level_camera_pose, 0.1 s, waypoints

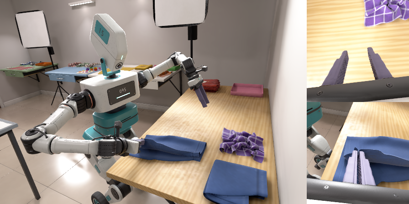R -103 521 773, 38 48 79, 90 0 -43, 4. L 275 458 1034, 37 90 -21, -46 -2 -89, 49. Base. Camera 1369, -3 38 92, 100 8 0
R474630443538548579590500457004 L569615508537590479454498411049 B500500500

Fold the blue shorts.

R474631442540542582590500456006
